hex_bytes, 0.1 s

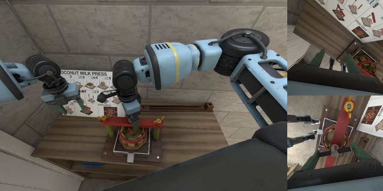R -55 391 265, 0 100 0, -43 0 90, 100. L -313 390 303, 0 100 0, 94 0 35, 64. Base. Head -16 45. Camera 619, 0 71 71, 100 0 0

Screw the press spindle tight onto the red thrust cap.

8008008008008008007078008008008008008006B9800800800800800
